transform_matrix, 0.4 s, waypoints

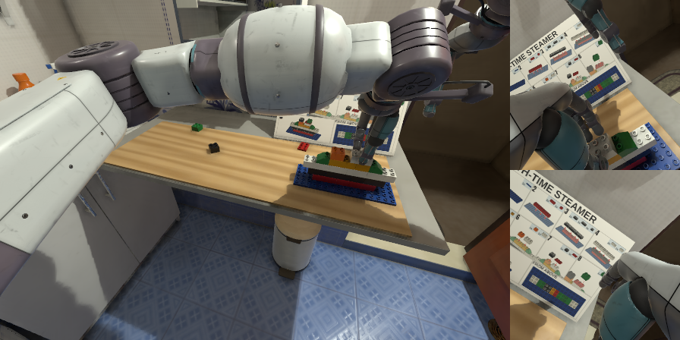R 853 -297 211, -1 0 -100, 99 -10 -1, 85, tips 21 -14 152, 22 130 152, 9 55 93. L 726 -162 121, 5 -1 -100, -99 12 -5, 31, tips 21 -30 154, 34 -81 155, 10 -81 155. Base. Head 11 38. Camera 266 17 383, 77 16 -61, 20 -98 0
right matrix: 0.104 0.995 -0.005 0.853 0.995 -0.104 -0.002 -0.297 -0.003 -0.005 -1.000 0.211; gripper: 0.085; thumb: 0.021 -0.014 0.152; index: 0.022 0.130 0.152; middle: 0.009 0.055 0.093
left matrix: -0.123 -0.991 0.046 0.726 -0.992 0.122 -0.013 -0.162 0.007 -0.047 -0.999 0.121; gripper: 0.031; thumb: 0.021 -0.030 0.154; index: 0.034 -0.081 0.155; middle: 0.010 -0.081 0.155
base: 0.000 0.000 0.000
head: 0.198 0.660

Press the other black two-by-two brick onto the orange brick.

right matrix: 0.104 0.995 -0.005 0.852 0.995 -0.104 -0.002 -0.297 -0.003 -0.005 -1.000 0.212
left matrix: -0.056 -0.997 0.048 0.732 -0.998 0.056 -0.010 -0.126 0.007 -0.048 -0.999 0.155; gripper: 0.057; thumb: 0.021 -0.018 0.153; index: 0.033 -0.097 0.155; middle: 0.009 -0.097 0.155
